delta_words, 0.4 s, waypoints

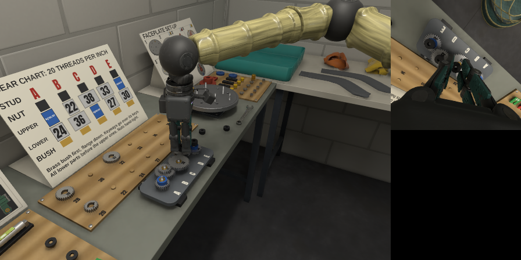R -32 409 587, 1 100 0, -10 1 -100, 19. Camera 509, 1 53 85, 100 -1 0

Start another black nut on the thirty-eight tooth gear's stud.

R left 7 down 17 near 9 ccw 14 close 19
